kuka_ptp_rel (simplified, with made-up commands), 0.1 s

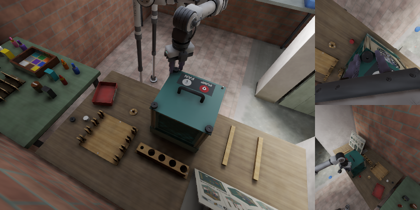R joints -103 94 79 115 82 98 118, 548 312 251, 0 0 -100, -75 66 0, 38. Torso joints 669. Base. Camera 1061 455 748, -50 -22 -84, -44 90 3

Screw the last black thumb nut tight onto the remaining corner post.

PTP_REL {A1 -0.15, A2 2.40, A3 -0.14, A4 -0.47, A5 -2.18, A6 -0.82, A7 -1.62}
